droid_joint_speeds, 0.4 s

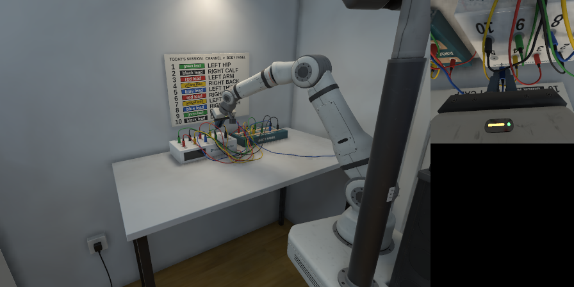R joints -26 27 84 -17 30 24, 719 288 132, 63 15 -76, -23 97 -1, 12. Torso joints 271. Base. Camera -399 573 427, 92 -22 -32, -24 -97 -4

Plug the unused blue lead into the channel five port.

[0.05, 0.08, -0.02, 0.03, -0.08, -0.06, 1.00, 0.000, 0.000, 0.000, 0.000]
